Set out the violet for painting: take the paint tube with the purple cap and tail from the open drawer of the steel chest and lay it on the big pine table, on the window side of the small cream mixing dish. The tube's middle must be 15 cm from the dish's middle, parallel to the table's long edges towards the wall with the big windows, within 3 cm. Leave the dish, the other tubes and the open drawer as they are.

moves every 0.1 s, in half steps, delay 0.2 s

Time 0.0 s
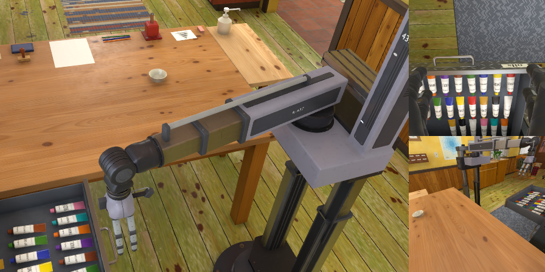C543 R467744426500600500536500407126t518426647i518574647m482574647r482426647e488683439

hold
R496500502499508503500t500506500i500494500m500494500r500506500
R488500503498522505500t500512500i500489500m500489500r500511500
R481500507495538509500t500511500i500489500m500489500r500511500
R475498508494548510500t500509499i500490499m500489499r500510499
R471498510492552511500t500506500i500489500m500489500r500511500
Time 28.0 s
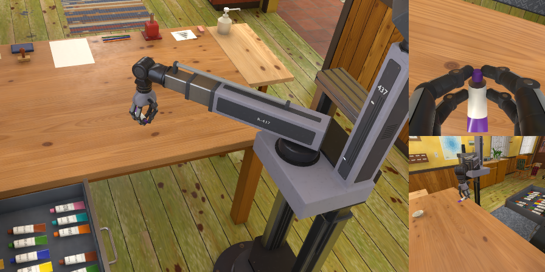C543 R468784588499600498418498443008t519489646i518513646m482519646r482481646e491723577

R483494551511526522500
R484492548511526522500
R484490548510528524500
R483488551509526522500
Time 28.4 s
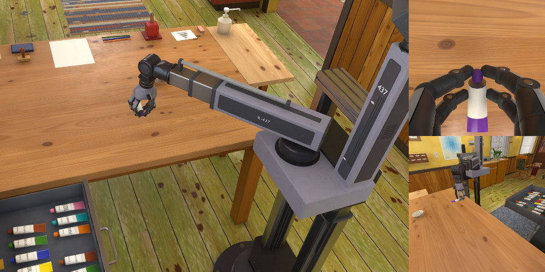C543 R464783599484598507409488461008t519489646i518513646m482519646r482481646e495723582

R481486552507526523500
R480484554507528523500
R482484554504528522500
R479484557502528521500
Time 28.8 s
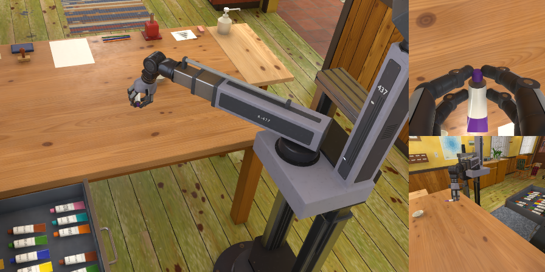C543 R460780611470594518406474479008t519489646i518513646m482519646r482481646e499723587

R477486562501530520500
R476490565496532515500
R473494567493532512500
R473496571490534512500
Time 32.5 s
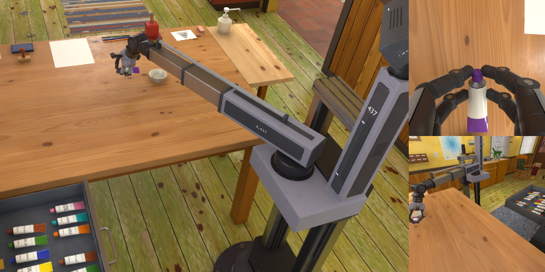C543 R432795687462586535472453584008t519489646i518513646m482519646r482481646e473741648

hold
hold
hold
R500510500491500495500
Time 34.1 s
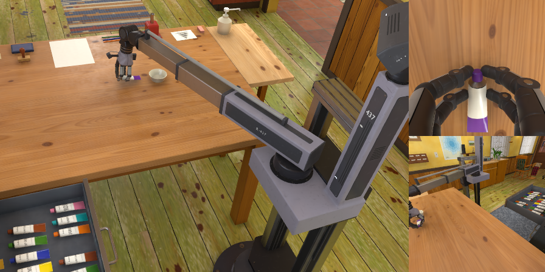C543 R432806688485599494463500593008t519489646i518513646m482519646r482481646e459745673

hold
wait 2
R500502500
hold
R500504500
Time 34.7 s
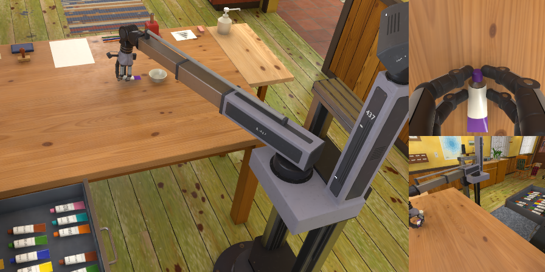C543 R433806688485599494463500593008t519489646i518513646m482519646r482481646e459745673

R500504500
R500506500
R500506500t499511495i501482492m501480492r501519493
R500508500
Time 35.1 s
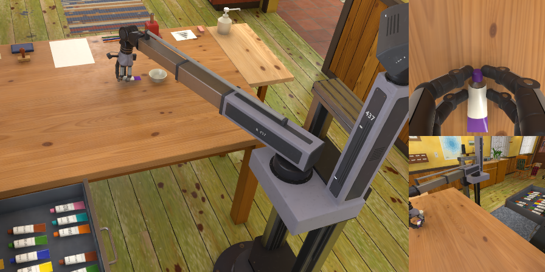C543 R433807688485599494463500593008t519489646i518513646m482519646r482481646e459746673

R500508500
R500508500
R500508500
R500508500
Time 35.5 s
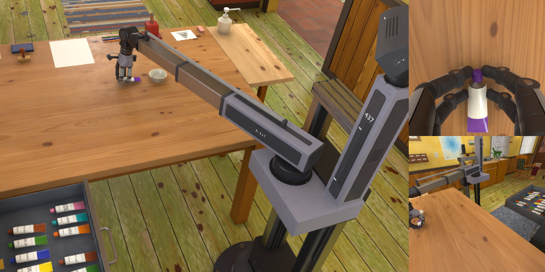C543 R433808688485599494463500593008t518489646i518513646m482519646r482481646e459747673

R500510500
R500510500
R500510500
R500510500
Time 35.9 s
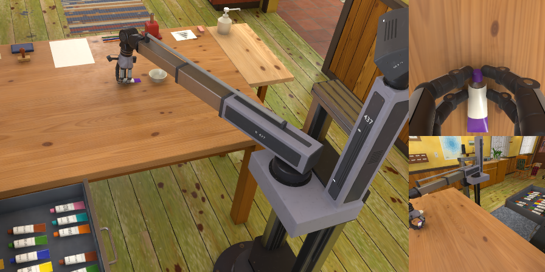C543 R433810688485599494463500593008t518489646i518513646m482519646r482481646e459749673

R500500500e500500500
Rt500512494m500481493
hold
hold
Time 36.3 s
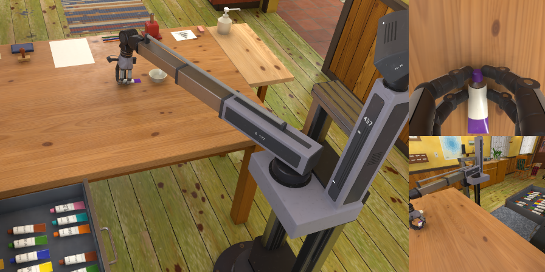C543 R433811688486599494463500593008t518489646i518513646m482519645r482482645e459751673

hold
R500498500499500503500t500511495i500483493m500483494r500516494
Rt500505498i500492497m500492498r500508498
R500498500497500504500t500499500i500501500m500500501r500500501
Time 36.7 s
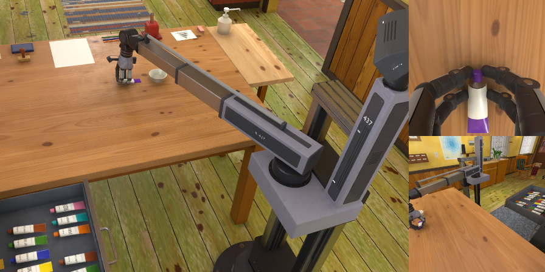C543 R433811688485599494463500593008t518489646i518513646m482519645r482482646e459750673

R500498500498500505500t500499500m500501500r500499500
R501498502497500508500t500499500i500502500m500501500r500499500
R502494499495500513500t500498499m500502499r500498499
R503490501492500520500t500496500i500503500m500504500r500496500
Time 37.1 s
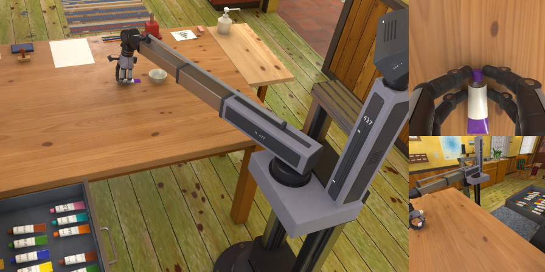C543 R433810688482598493463500593012t518487646i518515646m482521646r482480646e461750674

R503484501489500523500t500487500i500511500m500510500r500490500
R504480503489500528500t500487501i500512501
R503476501490500529500i500509500m500506500r500495500
R503474501489500528500m500501500r500500501
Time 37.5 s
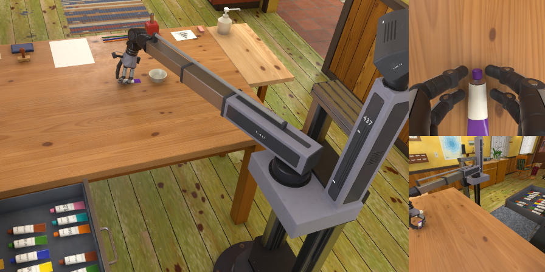C543 R433808688468594487463500593026t518479646i518521646m482527646r482474646e468750677

R503476501491500522500i500502500m500498500r500502500
R500486500495500512500m500497500
R500494500497500504500
hold
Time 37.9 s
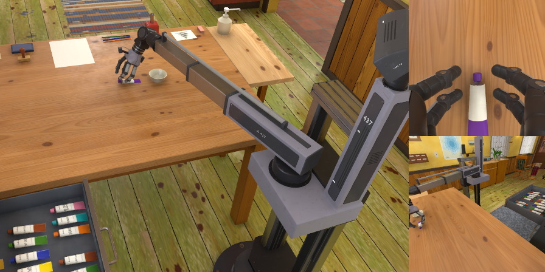C543 R433803688451585481463499593039t518472647i518527647m482530646r482472647e478750680

hold
hold
R500492500e500492500
R500476500e500476500
R500460500e503462501
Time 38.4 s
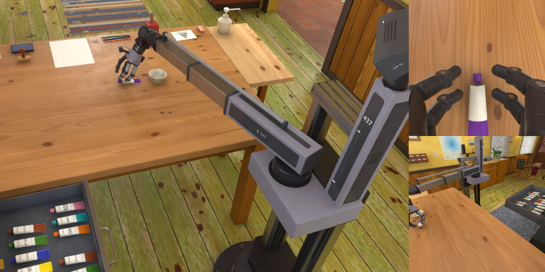C543 R433802688451585480463500593039t518472647i518528647m482528646r482472646e479750680

R500448500e505456502
R500442500e508456503
R500444500e507456501
R500446500e503456501
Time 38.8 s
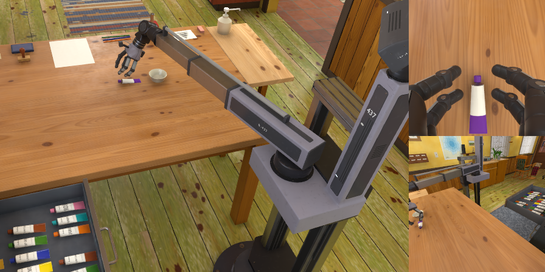C543 R432794688450584480463500593039t518472647i518528647m482528646r482472646e479743680

R500448500e503456501
R500450500e500456500
R500458500e497456499
R500472500e496468497
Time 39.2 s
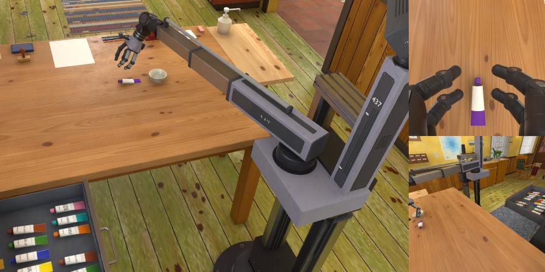C543 R433783688449584480463500593039t518472647i518528647m482528646r482472646e479733681

hold
hold
hold
hold
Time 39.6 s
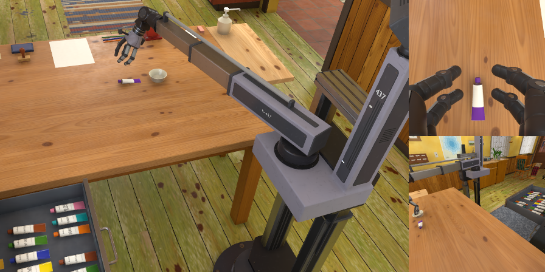C543 R433778688451585480463500593039t518472647i518528647m482528646r482472646e479726680

hold
hold
hold
hold
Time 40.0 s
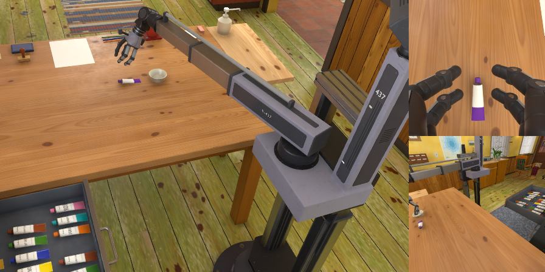C543 R433779688451585480463500593039t518472647i518528647m482528646r482472646e479726680

hold
hold
hold
hold
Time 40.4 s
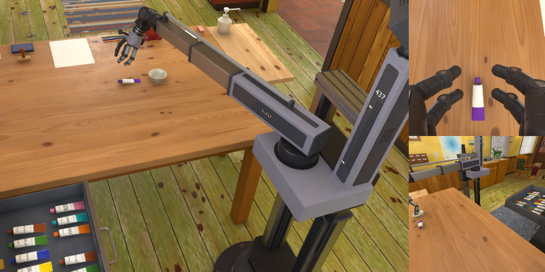C543 R433779688451585480463500593039t518472647i518528647m482528646r482472646e479726680

done
